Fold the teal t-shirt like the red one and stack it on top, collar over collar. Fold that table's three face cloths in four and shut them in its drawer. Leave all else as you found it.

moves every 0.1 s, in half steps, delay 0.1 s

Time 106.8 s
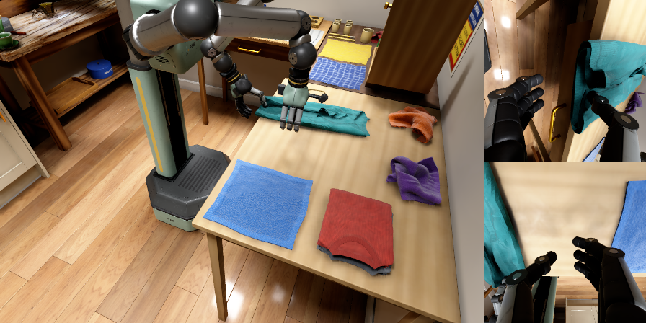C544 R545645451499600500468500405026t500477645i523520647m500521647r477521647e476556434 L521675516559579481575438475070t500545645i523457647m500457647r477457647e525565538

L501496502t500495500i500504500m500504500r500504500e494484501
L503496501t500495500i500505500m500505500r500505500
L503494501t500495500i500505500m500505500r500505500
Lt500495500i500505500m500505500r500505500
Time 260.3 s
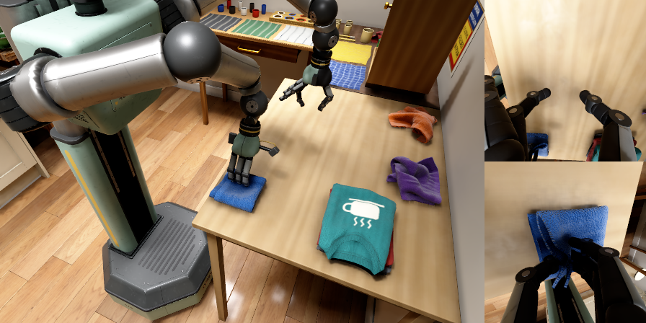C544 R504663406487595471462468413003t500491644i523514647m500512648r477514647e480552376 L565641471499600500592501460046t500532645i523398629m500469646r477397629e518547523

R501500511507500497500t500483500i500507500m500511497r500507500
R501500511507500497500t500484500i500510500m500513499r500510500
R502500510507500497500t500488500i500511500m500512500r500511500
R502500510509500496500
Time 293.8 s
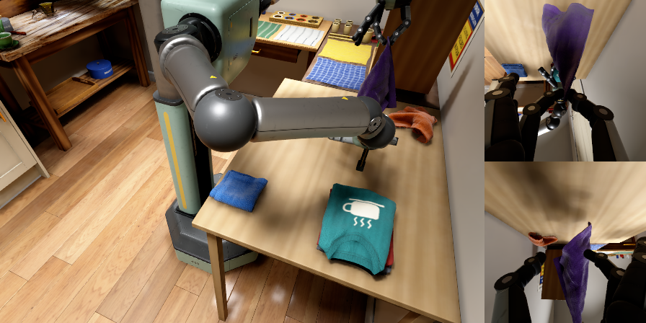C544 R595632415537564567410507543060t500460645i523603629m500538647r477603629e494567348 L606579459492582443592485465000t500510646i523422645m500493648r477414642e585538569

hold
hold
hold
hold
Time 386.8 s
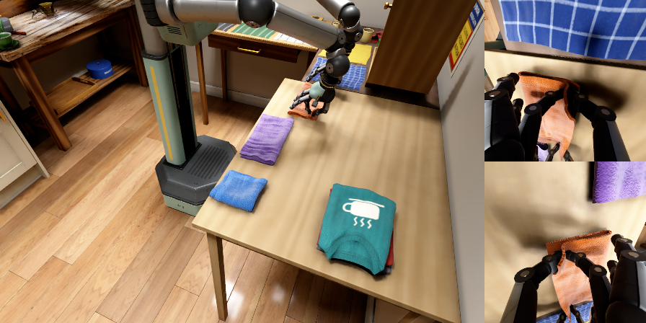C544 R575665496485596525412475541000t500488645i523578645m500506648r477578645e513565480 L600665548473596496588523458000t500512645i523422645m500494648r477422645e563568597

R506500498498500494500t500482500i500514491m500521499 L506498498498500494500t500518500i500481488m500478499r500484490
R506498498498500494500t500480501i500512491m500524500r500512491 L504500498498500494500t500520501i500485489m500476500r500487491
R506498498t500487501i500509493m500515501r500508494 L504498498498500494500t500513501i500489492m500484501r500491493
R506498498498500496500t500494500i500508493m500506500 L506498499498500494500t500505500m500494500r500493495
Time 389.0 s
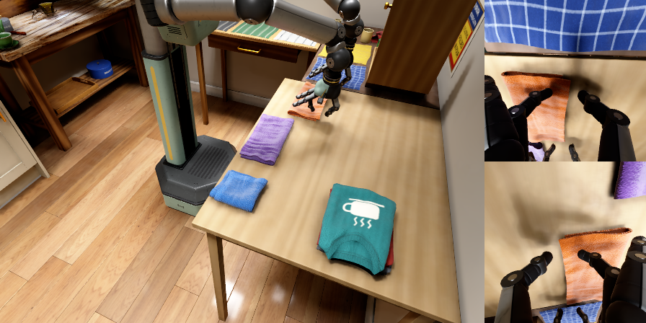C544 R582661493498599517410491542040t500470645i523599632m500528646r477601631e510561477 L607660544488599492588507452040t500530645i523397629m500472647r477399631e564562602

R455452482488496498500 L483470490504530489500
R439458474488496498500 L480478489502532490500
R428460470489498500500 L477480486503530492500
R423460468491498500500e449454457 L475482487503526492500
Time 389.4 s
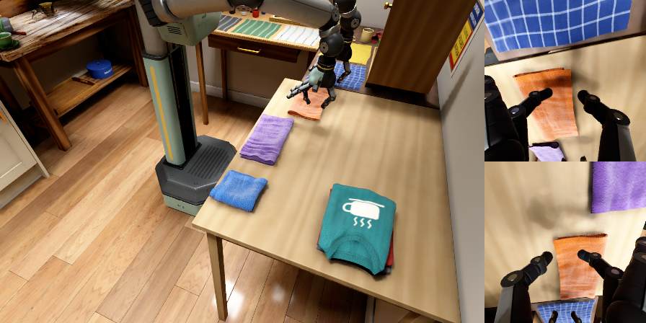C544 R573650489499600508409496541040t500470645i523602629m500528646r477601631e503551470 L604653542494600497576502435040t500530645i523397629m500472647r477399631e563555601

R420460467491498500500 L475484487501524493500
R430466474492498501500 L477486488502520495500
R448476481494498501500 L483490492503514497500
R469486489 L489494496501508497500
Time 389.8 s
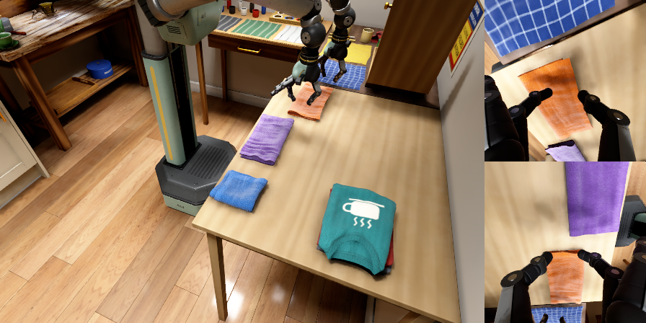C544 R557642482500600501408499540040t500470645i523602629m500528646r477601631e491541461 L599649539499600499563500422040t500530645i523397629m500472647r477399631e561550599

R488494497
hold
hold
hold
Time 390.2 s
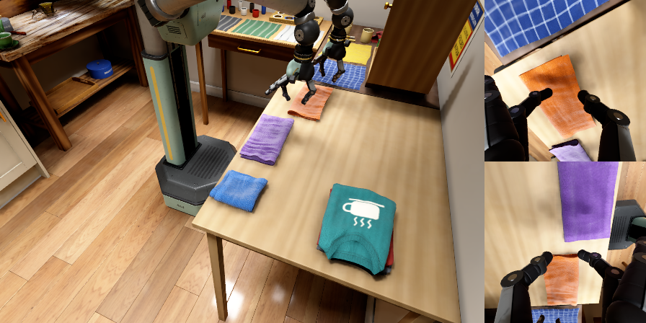C544 R553641481500600500408500539040t500470645i523602629m500528646r477601631e487540458 L598649538500600500560500420040t500530645i523397629m500472647r477399631e560549599

hold
Lt500507502i500504504m500494502r500502501
Lt500522505i500513510m500480504r500511508
Lt500538503i500518513m500464502r500520513
Lt500537499i500523513m500463498r500517510
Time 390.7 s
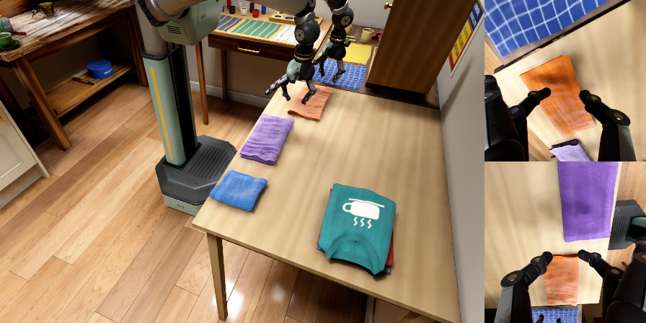C544 R553641481500600500408500539040t500470645i523602629m500528646r477601631e487540458 L598649538500600500560500420052t500536647i523401632m500465649r477404635e560549599

Lt500528496i500518509m500476497r500510505
Lt500516495i500512505m500486496r500502500
Lt500509497m500493498r500498498
Li500502501r500496497
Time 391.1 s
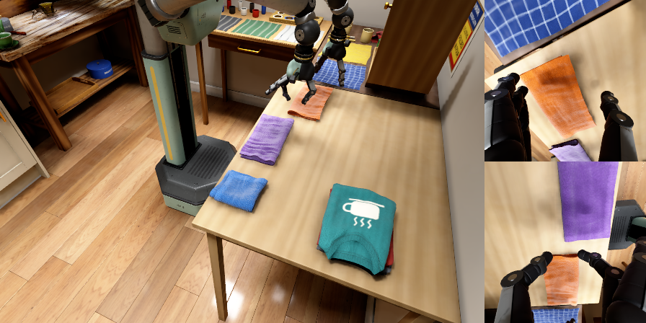C544 R553641481500600500408500539040t500470645i523602629m500528646r477601631e488540459 L598649538500600500560500420123t500571647i523424645m500430648r477426648e560549599

Rm500501500 Lt500503499r500496497
Rt500493502i500496503m500507502r500498501 Lr500496497
Rt500478505i500487510m500520504r500489508 Lr500496497
Rt500463502i500478514m500536502r500480513 Lr500496497
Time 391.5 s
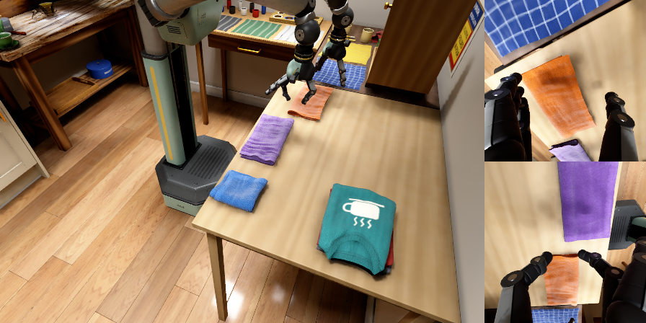C544 R553641481500600500408500539042t500470645i523602630m500529647r477600631e488540459 L598649538500600500560500420126t500576645i523426646m500426646r477427649e560549599

Rt500463499i500476514m500537498r500483510 Lr500496497
Rt500471496m500524497r500490505 Lr500496497
Rt500484496m500514496r500498500 Lr500496497
Rt500491497m500507498r500502498
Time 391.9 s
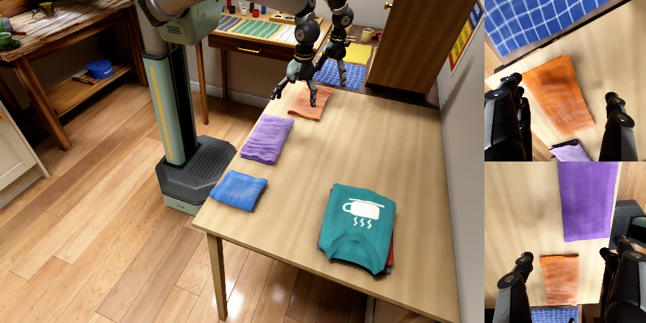C544 R553641481500600500408500539117t500433648i523578645m500567648r477576647e488540459 L598649538500600500560500420126t500576645i523426646m500426646r477429649e560549599

Rr500504497 Lr500495497
Rt500499499i500497500m500498500r500499498 L498498501500502500500t500498500i500502500m500502500r500499497
R497498499t500504499i500494500m500493500r500495498 L493500499500506500500t500494500i500506500m500506500r500502497
Rt500508500i500491500m500490500r500492498 L487502495500512500500t500491500i500509500m500509500r500506497
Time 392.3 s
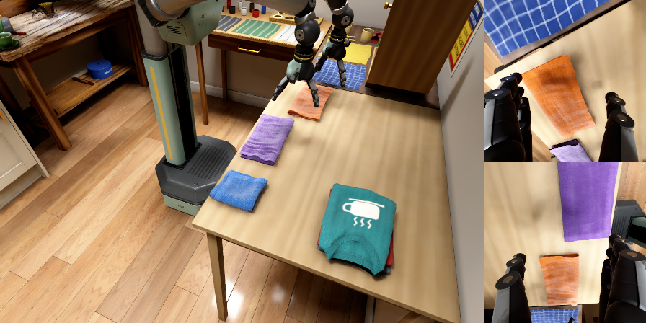C544 R553641481500600500408500539126t500425645i523574647m500573646r477574649e488540459 L598649538500600500560500420126t500576645i523426647m500426647r477428650e560549599

R495498498499500498500t500510500i500490500m500490500r500492498 L483502490500520500500t500490500i500510500m500510500r500507498
R495498498498500496500t500510500i500490500m500490500r500492499 L479502487500524500500t500490500i500510500m500510500r500508499
R494496496498500496500t500508500i500490500m500490500r500491500 L477504488498526501500t500492500i500510500m500510500r500509500e501514493
R492498497t500507500i500489500m500489500r500490500 L477504488498526501500t500493500i500511500m500511500r500510500e503518492
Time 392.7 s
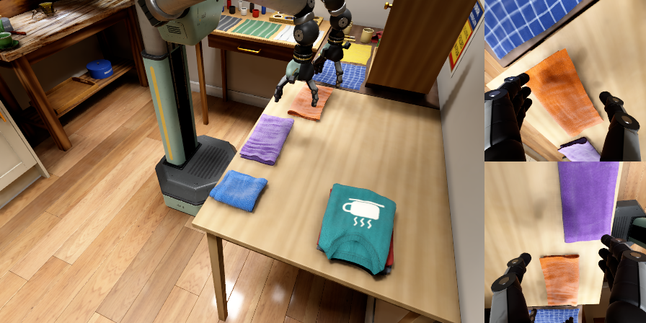C544 R553641480501600500408501539108t500435646i523562647m500561647r477562647e486540458 L595650536500600500549500413109t500565645i523438647m500438647r477438647e560549597

R495498498499500498500t500506499i500489500m500489500r500489500 L480506489500526500500t500494500i500511500m500511500r500510500e497508488
R495498498498500496500t500507499i500488500m500488500r500489500e499510492 L482504488499526498500t500493500i500512500m500511500r500510500
R494498496t500507499i500488500m500488500r500489500e497516488 L482504488499524498500t500493499i500512500m500511500r500510499
R495498498498500496500t500508500i500489500m500495500r500489500e498516490 L480504489500526500500t500492499i500510500m500510500r500511499
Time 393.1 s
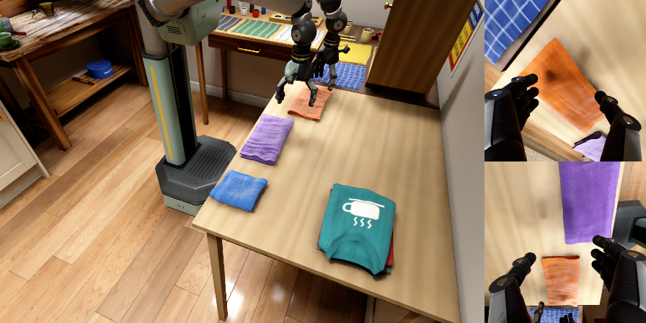C544 R552640479503600499408503539087t500443645i523549647m500548647r477550647e485540456 L591651533500600500530500405088t500557646i523451647m500451647r477449647e559550596

R495500498t500509500i500495500m500495500r500496500 L481506491500526500500t500492499i500505500m500505500r500504500
R493500499499500498500t500510500i500496500m500496500r500495500 L483506492500526500500t500491500i500503500m500504500r500504500
R495498498499500498500t500510500r500496500 L486506493500526500500t500490500r500503500
R495496498498500496500t500501500m500499500r500498500 L486504493498524501500t500499500i500503500m500503500
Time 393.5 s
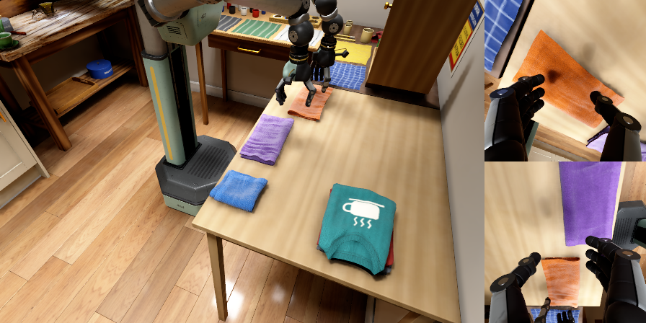C544 R551641478505600498408505539071t500452645i523540647m500540647r477542647e483542454 L588653530500600500511500401072t500549645i523460647m500459647r477457647e558549594

R495498498t500508499i500493499m500494499r500493499 L486504493498526501500t500492499i500507499m500507499r500508499
R495498498497500497500t500501500i500499500m500499500r500499500 L487506495500526500500t500499500i500501500m500501500r500501500e498508490
R493498494497500497500 L487508495500526500500m500499500e503520492
R491498493498500494500t500502500m500502500 L484512494500524500500t500498500i500497500e500516491
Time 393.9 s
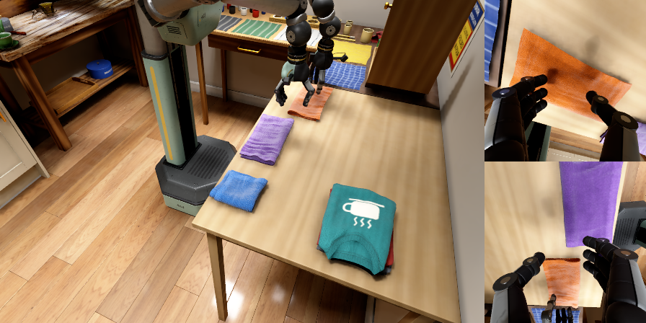C544 R550641477507600497408508539060t500458645i523535646m500536646r477536646e481542453 L585654528500600500491500400060t500542645i523464646m500464646r477463646e557549592

R490498491498500494500r500501500 L482516493500524500500i500498500m500498500
R490498491497500493500 L480518489499526498500
R487498490497500493500 L483522490499526498500
R487498490497500493500 L487522495500524500500e500518489
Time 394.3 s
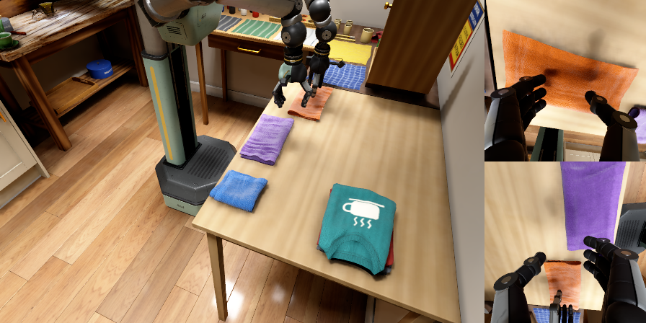C544 R549641475511599495409512539061t500459645i523537647m500538646r477538647e477542450 L581658526500600500472500404062t500541645i523461647m500462647r477461646e557551590

R491498493498500494500 L493516499498520501500e506522498
R495498498 L496510502498514501500e506520498
R498498501499500498500 L499506503e503516497
hold
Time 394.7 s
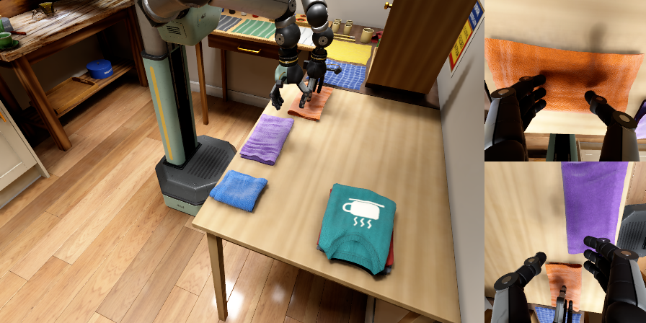C544 R547641473515599493409516539060t500460645i523537647m500538646r477538647e474542448 L580662525500600500458500409062t500541645i523461647m500461647r477461646e558554589

hold
hold
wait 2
R500498504 L500498504
hold
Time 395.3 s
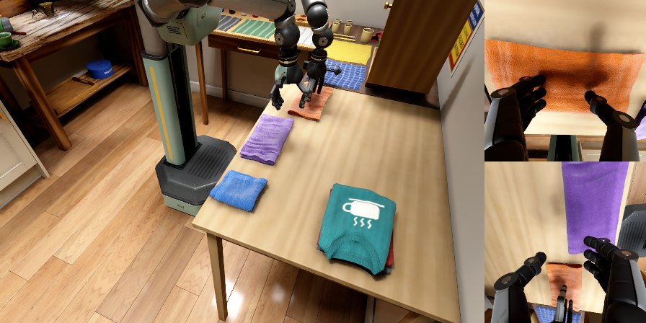C544 R547641472515599493409517539060t500460645i523537647m500538646r477538647e473542448 L580662525500600500458500409062t500541645i523461647m500461647r477461646e558555589

hold
hold
L499502503
L499508503
L497512503
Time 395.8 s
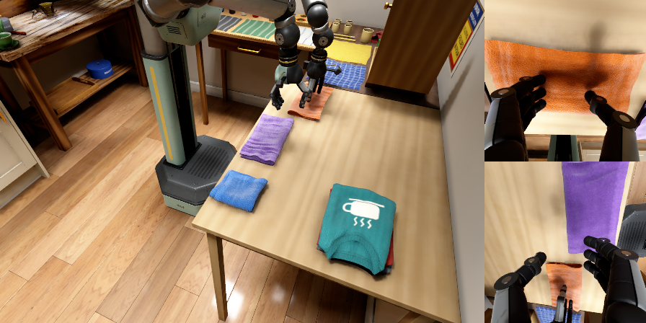C544 R547641473515599493409517539060t500460645i523537647m500538646r477538647e474542448 L580662525500600500458500409062t500541645i523461647m500461647r477461646e558555589

L497514503
L498512505
L498508505
R499496503
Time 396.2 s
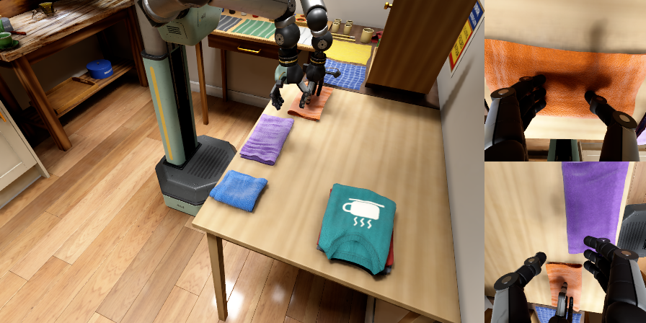C544 R547641473515599493409517539060t500460645i523537647m500538646r477538647e474542448 L580665525500600500457500409062t500541645i523461647m500461647r477461646e558557589

L499500503
hold
hold
hold
L499502503
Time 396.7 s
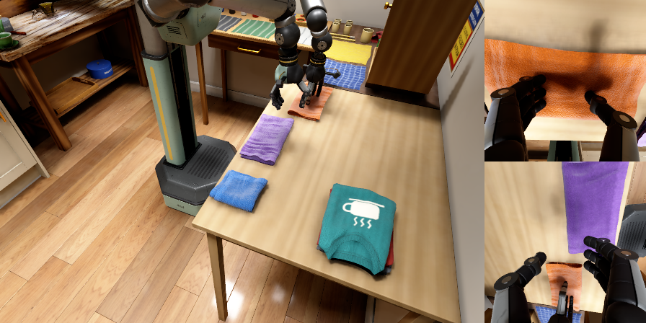C544 R547640473515599493409517539060t500460645i523537647m500538646r477538647e474542448 L580666525500600500458500409062t500541645i523461647m500461647r477461646e558557589

L499504503
L499506503
L499506503
L499506503
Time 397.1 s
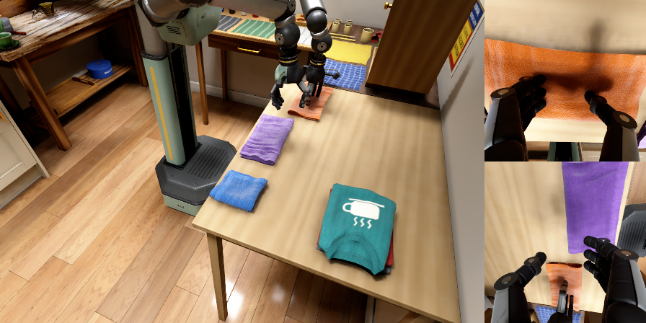C544 R547640473515599493409517539060t500460645i523537647m500538646r477538647e474542448 L580667525500600500458500409062t500541645i523461647m500461647r477461646e558558588

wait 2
Lt500498500i500502500m500502500r500502500
Lt500495500i500505500m500505500r500505500
L499504503
Lt500495500i500505500m500505500r500505500
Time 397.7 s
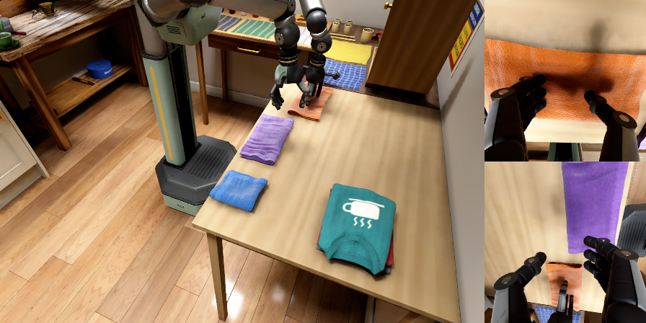C544 R547640473515599493409517539060t500460645i523537647m500538646r477538647e474542448 L580667525500600500458500409061t500540645i523462646m500462646r477461646e558558588

L497506503t500495500i500505500m500505500r500505500
Lt500495500i500505500m500505500r500505500
Lt500495500i500505500m500505500
Lt500495500i500505500m500505500r500505500
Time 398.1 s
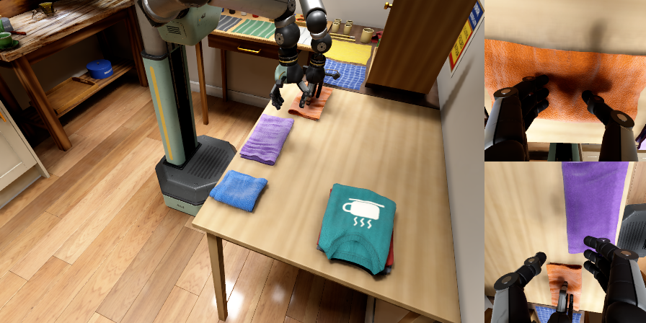C544 R547640473515599493409517539060t500460645i523537647m500538646r477538647e474542448 L580667526500600500458500409051t500536645i523466646m500466646r477466646e558558588

Lt500495500i500505500m500505500
L498504501t500495500i500505500r500505500
Lt500495500i500505500m500505500
L498506501t500495500r500504500
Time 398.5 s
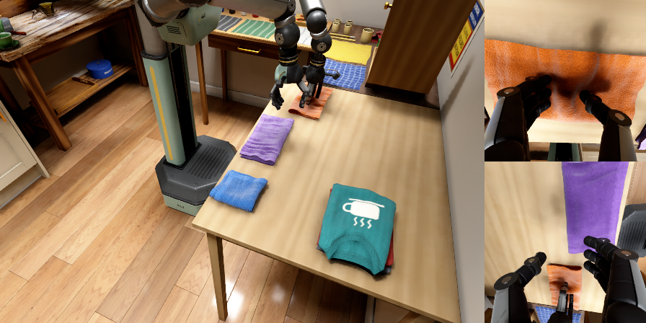C544 R547640473515599493409517539060t500460645i523537647m500538646r477538647e474542448 L580667526500600500458500409044t500532645i523470646m500470646r477470646e558558588

Lt500495500i500505500m500505500r500504500
Lt500495500r500504500
Lt500495500i500504500m500504500r500504500
Lt500495500i500504500m500504500r500504500
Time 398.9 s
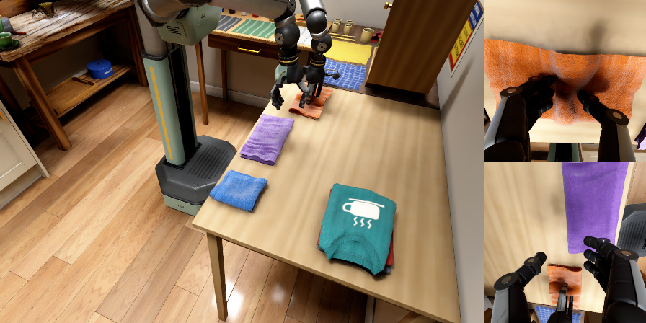C544 R547640473515599493409517539060t500460645i523537647m500538646r477538647e474542448 L580667525500600500458500409036t500528645i523475646m500474646r477473646e558558588

Lt500495499i500504500m500504500r500504500
Lt500494500i500504501m500504501r500504501
Li500504501m500504501r500504501
L497504503t500495500i500505500m500505500r500504500
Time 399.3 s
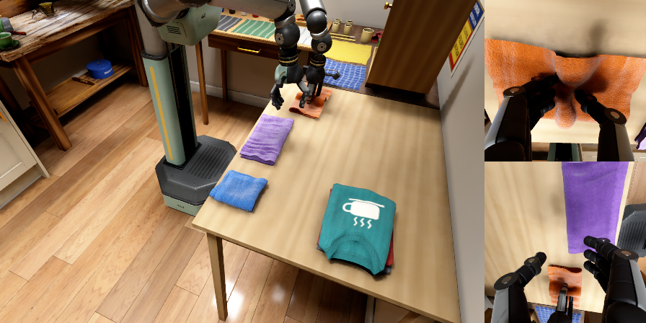C544 R547640473515599493409517539060t500460645i523537647m500538646r477538647e474542448 L580667525500600500458500409028t500524645i523478646m500478646r477477646e558558588

L497506503t500495500i500506500m500506500r500505500
Lt500494500i500506500m500506500r500506500
Lt500494500i500506500m500506500
Lt500494500i500506500m500506500r500505500
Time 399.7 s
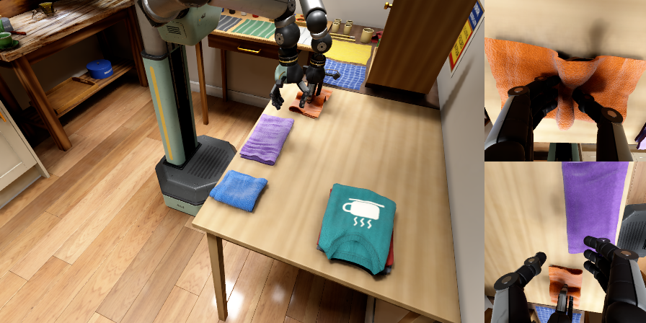C544 R547640473515599493409517539060t500460645i523537647m500538646r477538647e474542448 L580667525500600500458500409020t500520645i523483647m500482647r477481647e558558588

Lt500493500i500506500m500506500r500505500
Li500506500m500507500r500505500
Lt500498499i500506499m500507499r500505500
L497506503i500507499m500508499r500506500
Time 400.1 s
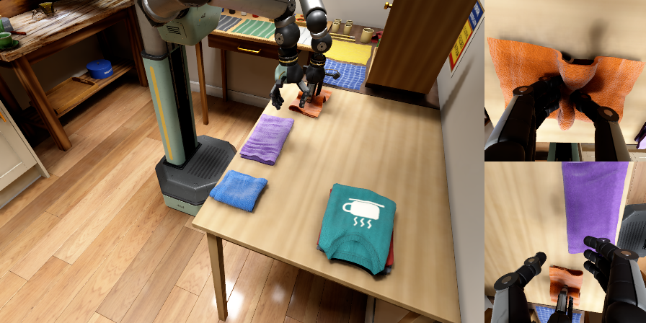C544 R547640473515599493409517539060t500460645i523537647m500538646r477538647e474542448 L580667525500600500458500409012t500516646i523487647m500487648r477486647e558558588

Lm500503499r500506500
Li500506500r500506500
L496504502i500506499r500506499
Li500506499r500507499
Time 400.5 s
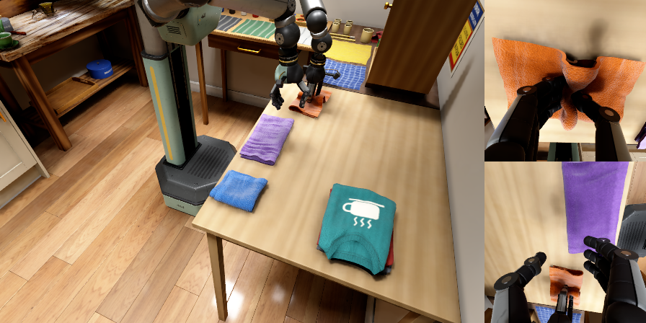C544 R547640473515599493409517539060t500460645i523537647m500538646r477538647e474542448 L580667526500600500458500409011t500518646i523492647m500489647r477491647e558558589

L496506502i500507499r500507499
Lr500507499
Lt500493498i500503498m500504499r500503498
Lt500486494i500507496m500508497r500507496
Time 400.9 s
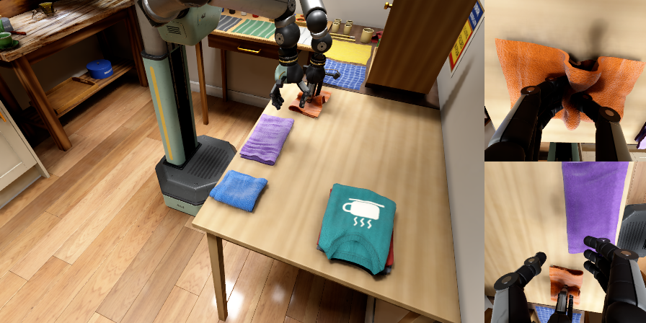C544 R547640473515599493409517539060t500460645i523537647m500538646r477538647e474542448 L580667526500600500458500409011t500518646i523496648m500490647r477495648e558558589

Lt500479491i500510495m500511496r500510495
Lt500478490i500511495m500511495r500511495
hold
L497506503t500480491i500509496r500509496
hold
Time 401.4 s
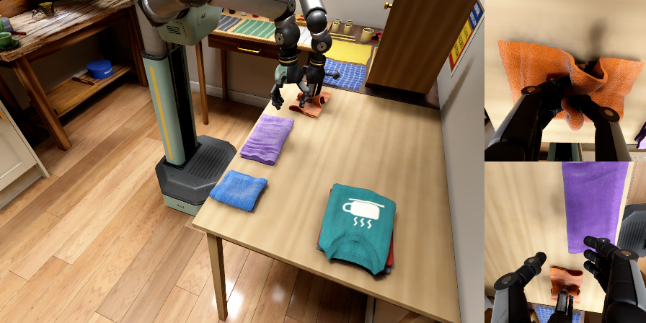C544 R547640473515599493409517539060t500460645i523537647m500538646r477538647e474542448 L580667525500600500458500409007t500516645i523498646m500490646r477497646e558558589

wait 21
L496498502
L494490502500502500500
L494478502
L497466503
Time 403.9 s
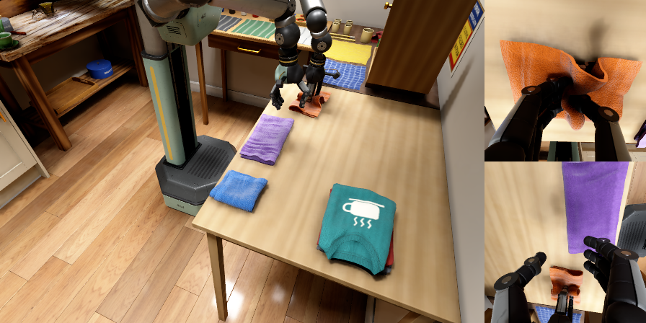C544 R547640473515599493409517539060t500460645i523537647m500538646r477538647e474542448 L579666525500600500457500410007t500515645i523498646m500490647r477498646e558558589

L499460503
L499462503
L499462503
L499462503
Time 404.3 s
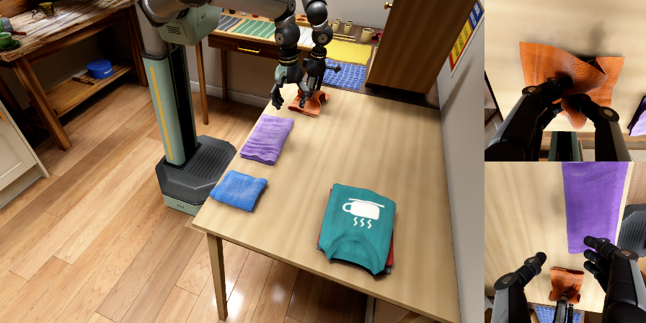C544 R547640473515599493409517539060t500460645i523537647m500538646r477538647e474542448 L579659526500600500457500410007t500515645i523499646m500490647r477498646e558553590

L499464503
L499462503
L499464503
L499464503
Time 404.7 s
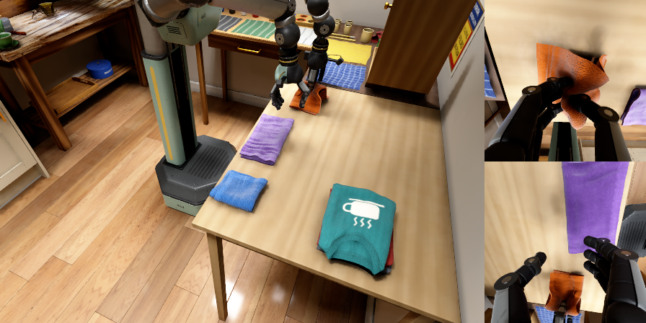C544 R547640473515599493409517539060t500460645i523537647m500538646r477538647e474542448 L579651526500600500457500410007t500515645i523499646m500490647r477498646e557548592

L499462503502500499500
L499462503
L499462503
L499464503
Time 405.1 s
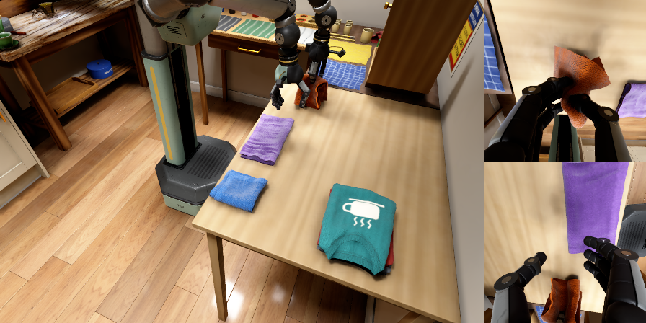C544 R547640473515599493409517539060t500460645i523537647m500538646r477538647e474542448 L579643525500600500457500410007t500515645i523499646m500490647r477498646e555543592

L499464503
L499464503
L499462503
L499464503
